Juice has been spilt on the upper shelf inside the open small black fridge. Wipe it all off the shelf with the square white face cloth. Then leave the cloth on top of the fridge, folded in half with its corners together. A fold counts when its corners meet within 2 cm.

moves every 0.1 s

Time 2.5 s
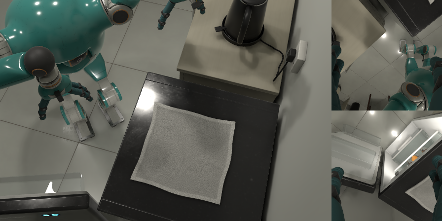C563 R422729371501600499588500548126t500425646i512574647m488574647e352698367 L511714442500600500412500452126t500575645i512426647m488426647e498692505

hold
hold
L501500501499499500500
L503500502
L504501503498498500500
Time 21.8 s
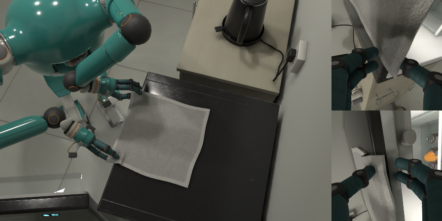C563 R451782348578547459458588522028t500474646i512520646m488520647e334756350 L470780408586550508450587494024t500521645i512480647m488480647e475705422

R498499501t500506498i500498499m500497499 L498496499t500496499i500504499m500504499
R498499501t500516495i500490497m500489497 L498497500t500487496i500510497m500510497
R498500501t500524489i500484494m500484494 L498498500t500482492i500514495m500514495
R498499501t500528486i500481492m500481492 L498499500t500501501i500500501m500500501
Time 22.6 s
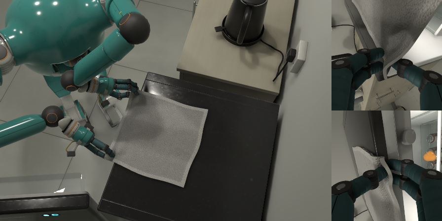C563 R450781349578548459458588522000t500493641i512508643m488506643e333755350 L468779408586550508450587494007t500512644i512488645m488488645e474705422

Rt500498502i500500501m500501501 Lt500502501
Rt500497503i500501502m500502502 Li500499501m500499501
Rt500496502
Rt500497502i500501501 Lt500505501i500496501m500496501
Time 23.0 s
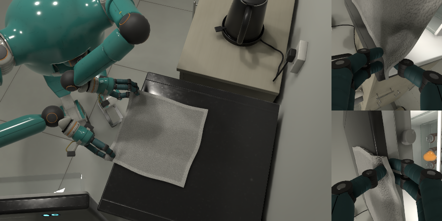C563 R450781349578548459458588522001t500491643i512509645m488509645e333755350 L468779408586550508450587494009t500513644i512487646m488487646e474705422

R500500500m500501501
Rt500497502
Ri500501501 Li500498500m500498500
hold
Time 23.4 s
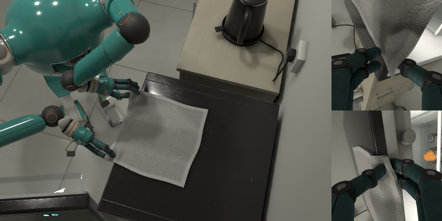C563 R450781349578548459458588522003t500490644i512510646m488510646e333755350 L468779408586550508450587494017t500518645i512483647m488483647e474705422

hold
hold
R500499500 L499500500t500497500i500504500m500503500
R499498500t500504498i500494498m500495498 L498500500t500495500i500505500m500505500e496498500
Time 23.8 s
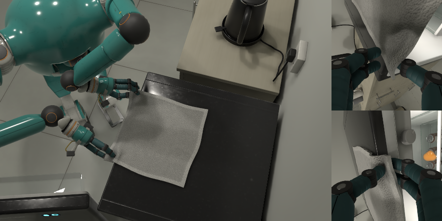C563 R450781349578548459458588522004t500489644i512510646m488510646e333755350 L468779408586550508450587494015t500516645i512485647m488484647e474705422

R499497501t500514493i500487494m500487494 L498500500i500505500m500505500e496498500
R498497501t500524486i500480490m500480490 L498500500t500495500i500505500m500505500e497499500
R498498501t500524486i500480490m500480490 L498500500t500495500i500505500m500505500
R498498501t500523486i500480490 L498500500t500495500i500505500m500505500
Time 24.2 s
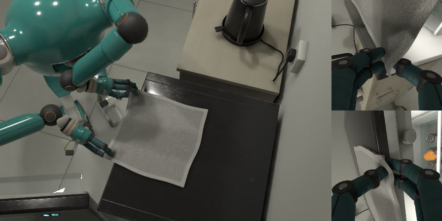C563 R449780350578548459458588522000t500494642i512507645m488505644e332754350 L467779408586550509450587494003t500510645i512491647m488490647e473704422

Lt500495500i500505500m500505500
Lt500495500i500506500m500506500
Lt500495500i500506500m500506500
Lt500498499i500507499m500507499
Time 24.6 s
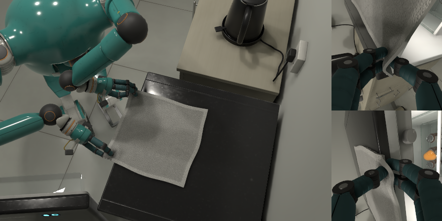C563 R449779350578548459458588522000t500494642i512507645m488505644e332754350 L467779408586550508450587494000t500509647i512493648m488493648e473704422

Lt500490495i500508496m500508496
Lt500478488i500517491m500517491
R500497499 L499499498501500501500t500468480i500525485m500525485
R498489496500500501500 L498494494502502503500t500466478i500526484m500527484
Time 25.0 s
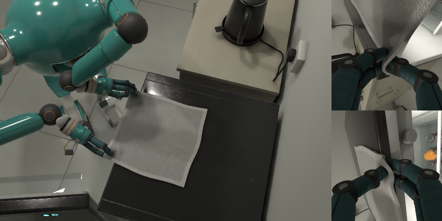C563 R449779349578548459458588522000t500494642i512507645m488505644e332753350 L467778408586551509449586495000t500508646i512495647m488495647e473704422

R495479493500501502500e494481501 L497487490503504506500i500526485m500526485
R492467491501501503500e493472503 L496480485504506510500
R492464490501501503500e494471504 L496479484504506511500t500468479
R496478494501501502500e497484502 L498488490503504506500
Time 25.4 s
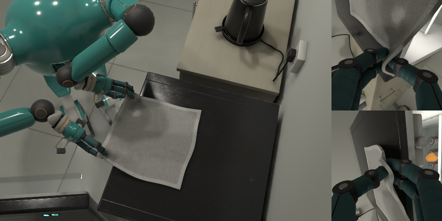C563 R446766346575551459455586524000t500494642i512507645m488505644e329743351 L465771402579561505438579504000t500507646i512495647m488495647e478701427

R499494498 L500496497
R500500499
hold
hold
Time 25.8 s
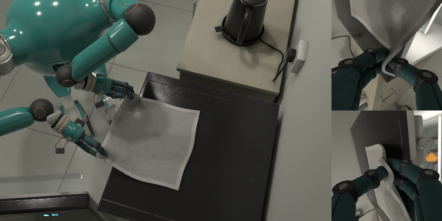C563 R446765346575552459454586524000t500494642i512507645m488505644e329742351 L465771401579561505438579505000t500507646i512495647m488495647e479700427

R500500500 L500501500
hold
hold
hold
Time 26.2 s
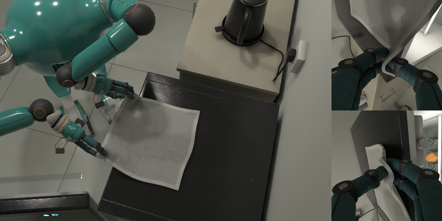C563 R446765346575552459454586524000t500494642i512507645m488505644e329742351 L465771401579561505439579505000t500507646i512495647m488495647e479701427

R497488498500499501500 L498493496499499504500
R494474496499498502500 L495485491497498507500
R490463493499498503500 L492478484497498511500
R486458489500498504500 L490475477498500515500
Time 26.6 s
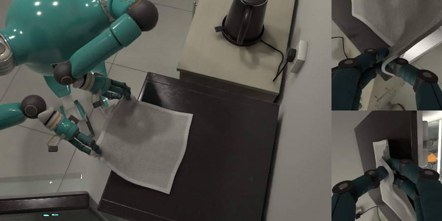C563 R442753343574554460451584522000t500494642i512507645m488505644e327737353 L462764396570571505429570501000t500508646i512495647m488495647e481699430

R481454483500499505500 L488473466499503519500
R478454479501499506500e489477509 L486472459501505522500e505501502
R478458480501499506500 L486475460501506522500e502502498
R481464483500499505500 L488479466500506519500
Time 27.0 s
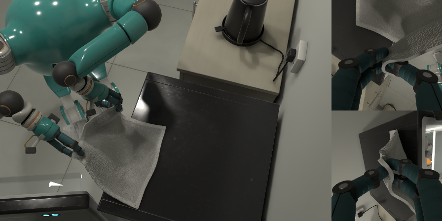C563 R433735335570560462444580522000t500494642i512507645m488505644e323728356 L456753380545589501411545507000t500508646i512495647m488495647e483699431

R487473487500499504500 L491485474500504514500
R491482491500500503500 L494489482500503509500
R495490495 L497494491500502505500
L499498497
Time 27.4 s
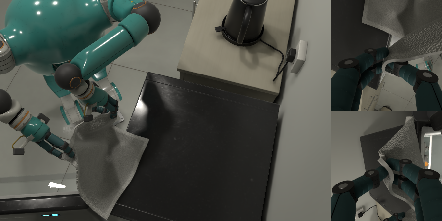C563 R429728332568563462441578522000t500494642i512507645m488505644e323725357 L453749373534594500406533511000t500508646i512495647m488495647e483701429

R500500500500500500500
hold
hold
hold
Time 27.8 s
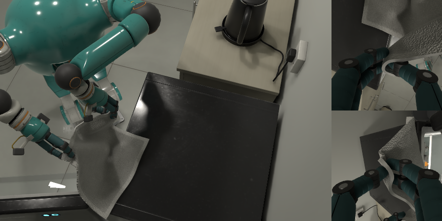C563 R429728332568563462441578522000t500494642i512507645m488505644e323725357 L453749373534594500406533511000t500508646i512495647m488495647e483701429

hold
hold
hold
hold
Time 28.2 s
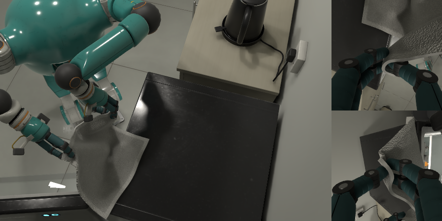C563 R429728332568563462441578522000t500494642i512507645m488505644e323725357 L453749373534594500406533511000t500508646i512495647m488495647e483701429

L500501500
R501506499e506515494 L500506500e504516493
R501515499501500501500e512534488 L500515499501500500500e509535486
R501524498e514543486 L502523498e511545483
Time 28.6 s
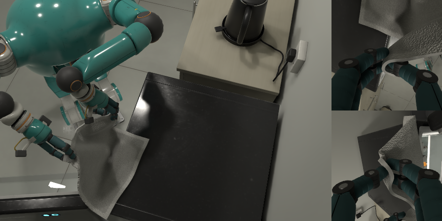C563 R430733332568564463440577523000t500494642i512507645m488505644e325732355 L453754373534594501406533511000t500508646i512495647m488495647e485708426

R501525499e511542488 L501524499e509541486
R500522501e510539490 L500522501e506531492
R499516501e512535491 L499517501e503521496
R500508501e512525493 L499509501e501511499
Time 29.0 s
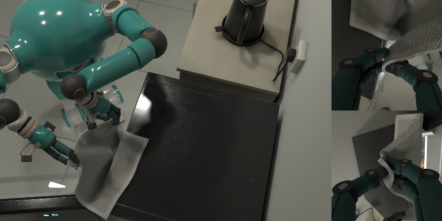C563 R429742332568564463440577523000t500494642i512507645m488505644e330749350 L453763373534594501406533511000t500508646i512495647m488495647e488722422

R500500501499500500500e507511496 L499501501e500503501
hold
hold
hold
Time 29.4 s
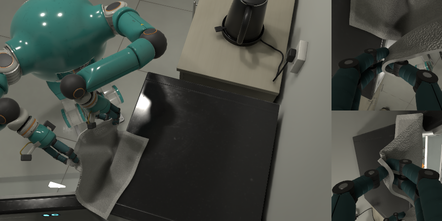C563 R429741332568563462440577522000t500494642i512507645m488505644e332752349 L453762373534594501406533511000t500508646i512495647m488495647e487723422

hold
L500500500499500500500
hold
hold
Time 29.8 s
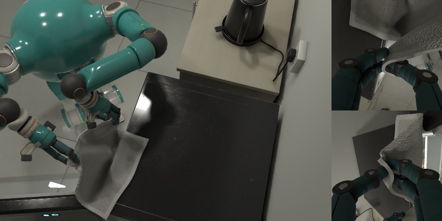C563 R429741332568563462440577522000t500494642i512507645m488505644e332752349 L453762373534594500406533511000t500508646i512495647m488495647e488723422

hold
hold
hold
hold
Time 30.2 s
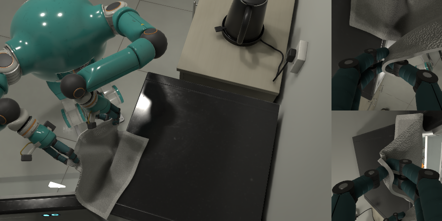C563 R429741332568563462440577522000t500494642i512507645m488505644e332752349 L453762373534594500406533511000t500508646i512495647m488495647e488723422

hold
R501511505501500501500 L499510504500501496500e498496501
R502523510502499502500 L498521507500502491500e495494501
R502536514504499503500 L497532511500503485500e490497496
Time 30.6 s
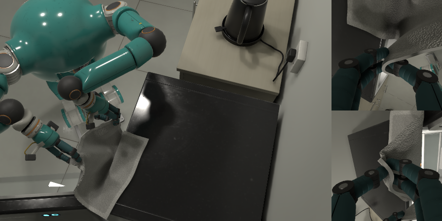C563 R430748335567565464439576523000t500494642i512507645m488505644e331754349 L453768375542591499410542512000t500508646i512495647m488495647e487722422

R503545517505499505500 L497541514501503481500e484497493
R504550520505499505500 L497546516501504480500e478500489
R504550520504499505500 L497545516500504480500
R504551520505499506500 L496546517500505480500e469509483
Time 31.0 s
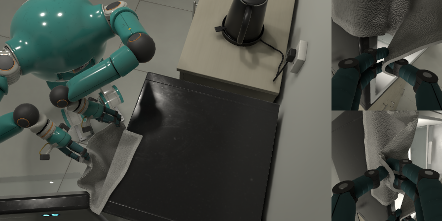C563 R432769343562572469433569527000t500494642i512507645m488505644e330761349 L452787382568574496428567518000t500507646i512495647m488495647e478723417

R505550520505499506500 L496546517501504480500e462508483
R504550521505499505500 L497545516501504480500e457515481
R504549520505499505500 L497545515500505480500e450520482
R505546517505499506500 L498543514500505479500e448526484
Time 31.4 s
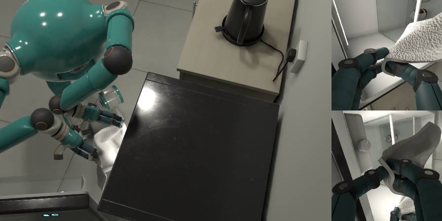C563 R434791352556579476427561531000t500494642i512507645m488505644e332769348 L451806389587549491454586522000t500507646i512495647m488495647e459729410

R507543515505499506500 L500541513500505479500e446531487
R511543513504499505500 L504542512497506486500e456528492
R515545512502499503500 L508543511494507496500
R519548510501499502500 L513544509492508504500
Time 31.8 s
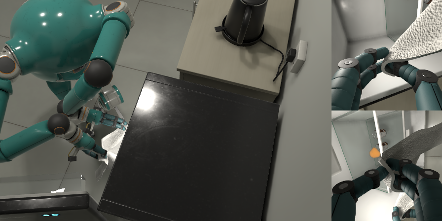C563 R439811357551584480423555533000t500494642i512507645m488505644e339779348 L454824393592534480470593520000t500507646i512495647m488495647e442741405

R524547507500500501500 L517544506490509508500
R528546505500500501500i500480489 L520545504488511511500e514524494
R529544503500500501500 L521543503488511512500e519526494
R527538501499500501500 L520538502490510511500e514524496
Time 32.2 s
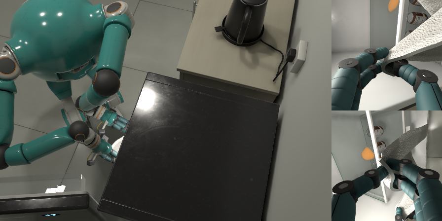C563 R451831359549585481422553533000t500494642i512507645m488505644e349791350 L462844395582542460459590510000t500507646i512495647m488495647e447752403

R523534501 L518533502491509509500e511522497
R518523500500500500500 L513524501492507507500
R512517501 L509517501495505506500
R506509501 L505509500
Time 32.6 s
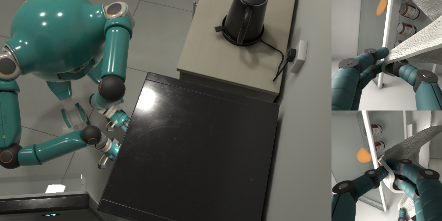C563 R458840359549585481422552533000t500494642i512507645m488505644e357797353 L468853395573545449451587506000t500507646i512495647m488495647e450760402

hold
L500500500499500500500
hold
hold
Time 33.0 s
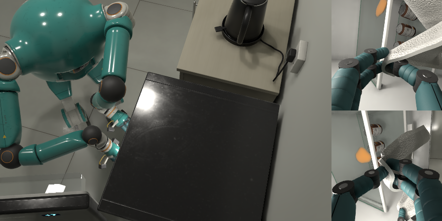C563 R458840359549585480422553533000t500494642i512507645m488505644e357798353 L468854395573545448450587505000t500507646i512495647m488495647e451761402

hold
hold
hold
hold
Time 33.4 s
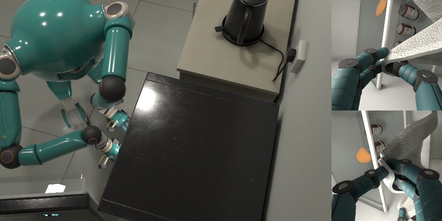C563 R458840359549585480422553533000t500494642i512507645m488505644e357798353 L468854395573545448450587506000t500507646i512495647m488495647e451761402

hold
R508502495499499498500 L500501498501498499500
R517506491497498494500 L500503495502496499500
R527510487496497491500 L501505493503494499500
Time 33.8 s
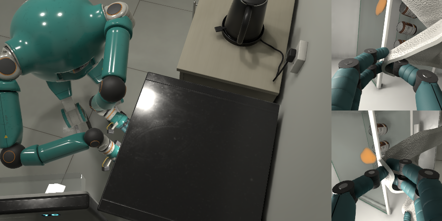C563 R463842357554582479424558530000t500494642i512507645m488505644e358799354 L468854393575545452451587505000t500507646i512495647m488495647e451761402

R533512483496496488500 L501506492503492499500
R537512481496496486500 L501507491504492499500
R537513480495496486500e513512508 L501507490504492499500
R537513481495495485500 L501506490504491498500
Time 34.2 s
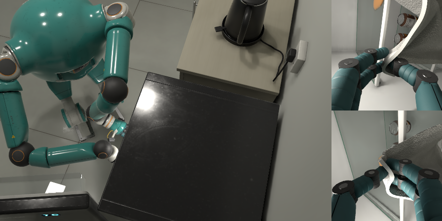C563 R477847349568570478433571523000t500494642i512507645m488505644e363804357 L468857390581546463452588504000t500507646i512495647m488495647e452763402

R537513482495495485500 L502506491504490498500e507511500
R538515484496497490500 L503506492e512511500
R539517485 L506505492501498500500e513509501
R539517487 L508505493500500500500
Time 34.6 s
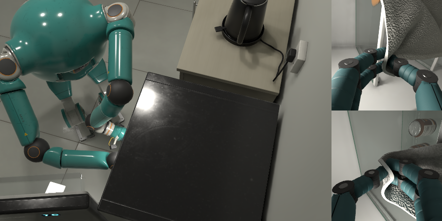C563 R496854341578559479443581516000t500494642i512506645m488504644e375807362 L471860386585546473453588503000t500507646i512495647m488495647e456767402

R535517489 L507504493
R521512494 L504503496
R507503497 L502501499
hold
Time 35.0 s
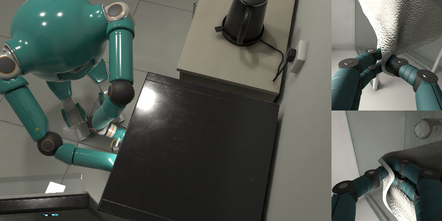C563 R504858339578559479443581516000t500494642i512506645m488504644e387805367 L472861385585546472453588503000t500507646i512495647m488495647e458768402

L500500500
hold
R506501502
R522503507500500499500
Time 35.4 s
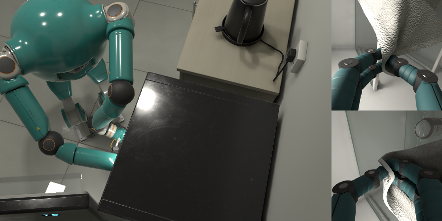C563 R506858340578559479443581516000t500494642i512506645m488504644e388805368 L472861385585546472453588503000t500507646i512495647m488495647e458768402

R532504516
R527504530
R512505538
R495505537
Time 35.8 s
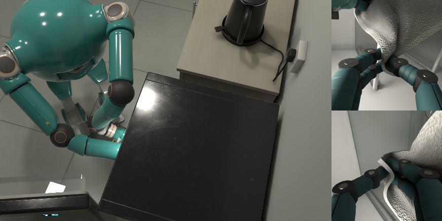C563 R515859353578558479444581516000t500494642i512506645m488504644e398806376 L472861385585546472453588503000t500507646i512495647m488495647e458768402

R479504526
R467504506
R465505487
R472505470
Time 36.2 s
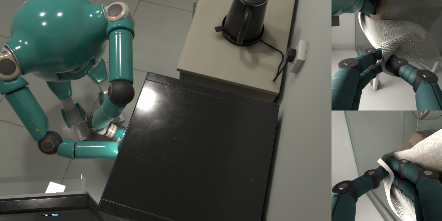C563 R503859354579558479444582516000t500494642i512506645m488504644e385813371 L472861385585546472453588503000t500507646i512495647m488495647e458768402

R485505462
R501505463
R516505475
R526504492
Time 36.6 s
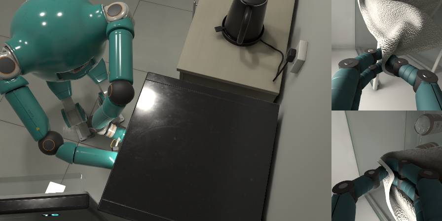C563 R505859342579558479444581516000t500494642i512506645m488504644e388807369 L472861385585545472454588503000t500507646i512495647m488495647e458768402

R526504509
R518504523
R505504530
R488504529
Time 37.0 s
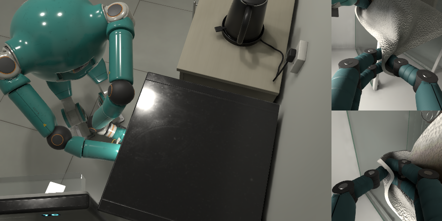C563 R512859352578558479444581516000t500494642i512506645m488504644e395807374 L472861385585546472453588503000t500507646i512495647m488495647e458768402

R475504520
R468505507
R469505494
R477505479 L500500500
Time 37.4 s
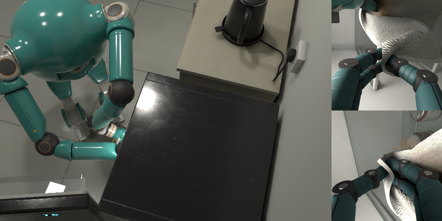C563 R501859353579558479444582516000t500494642i512506645m488504644e382814370 L472861385585546472453588503000t500507646i512495647m488495647e458768402

R491505468
R508505464
R522505471
R532504487
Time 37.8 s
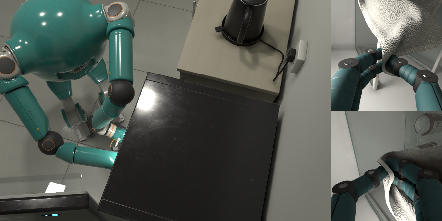C563 R506859342578558479444581516000t500494642i512506645m488504644e387807369 L472861385585545472454588503000t500507646i512495647m488495647e458768402

R532503506
R525504525
R512504536
R495504538
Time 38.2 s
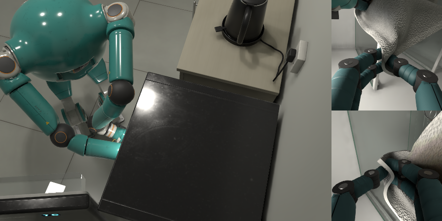C563 R515859351578558479444581516000t500494642i512506645m488504644e398806376 L472861385585546472453588503000t500507646i512495647m488495647e458768402

R479504526
R468504507
R466505487
R471505469
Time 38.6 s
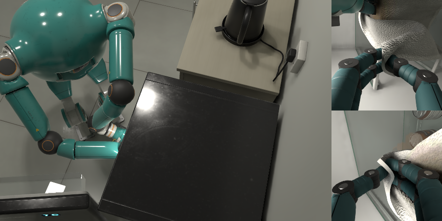C563 R503859354579558479444581516000t500494642i512505645m488504644e385813371 L472861385585546472453588503000t500507646i512495647m488495647e458768402

R484505460
R501505460
R515505471
R525504490
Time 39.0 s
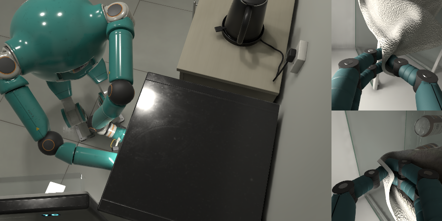C563 R506859341578558479444581516000t500494642i512506645m488504644e387806368 L472861385585545472454588503000t500507646i512495647m488495647e458768402

R527504511
R521504531
R508504540
R491504539
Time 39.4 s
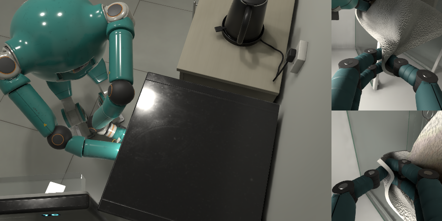C563 R512859353578558479444581516000t500494642i512506645m488504644e395807375 L472861385585546472453588503000t500507646i512495647m488495647e458768402

R482504529
R487504514
hold
hold
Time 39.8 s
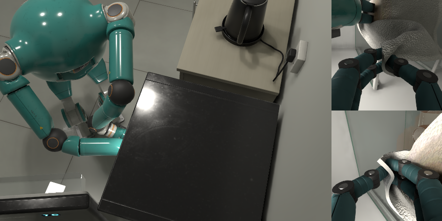C563 R509859359578558478444581516000t500494642i512506645m488504644e389813374 L472861385585546472453588503000t500507646i512495647m488495647e458768402

hold
hold
hold
hold
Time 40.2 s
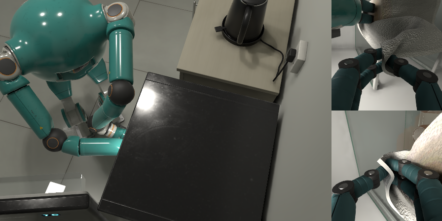C563 R509859359578558478444581516000t500494642i512506645m488504644e389813374 L472861385585546472453588503000t500507646i512495647m488495647e458768402

hold
hold
hold
R491497502 L498499502
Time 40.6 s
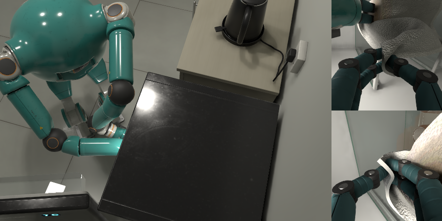C563 R508858359578558479444581516000t500494642i512506645m488504644e389813374 L472861385585546472453588503000t500507646i512495647m488495647e458768402

R482490504500501501500 L495497504
R473481505 L491495506
R466476505501501501500 L489495508
R460478502502501505500 L489495509
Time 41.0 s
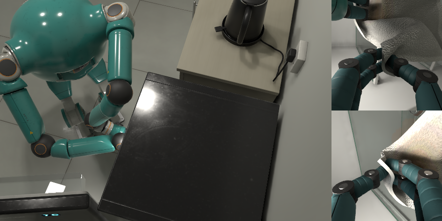C563 R495850361577560478442580517000t500494642i512506645m488504644e378815369 L468859388585546472453588503000t500507646i512495647m488495647e456767402

R458481499503501509500e472486477 L489494509
R456484498503501511500e474482477 L489494508
R455485497503502511500 L490495508
R456486496504501510500 L490495508
